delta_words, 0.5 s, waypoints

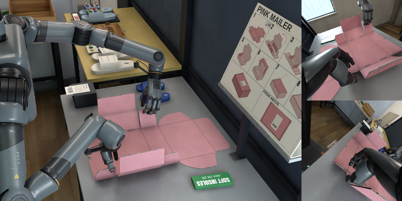R -142 957 1026, 11 99 -6, -31 9 95, 32, tips 17 22 124, 26 70 125, 6 72 125, -15 72 121. L -18 959 1397, -36 93 -2, -31 -10 94, 34, tips 17 -22 123, 26 -72 124, 6 -72 124, -15 -72 121. Base. Camera 1053, 1 55 84, 100 -1 0

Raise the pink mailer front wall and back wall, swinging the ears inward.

R left 2 down 25 away 14 tipnear 4 tipright 1 close 16t500507500i500491500m500489500r500491500 L left 3 down 24 near 16 tipaway 4 tipleft 1 close 12t500495500i500507500m500508500r500509500 B500500500
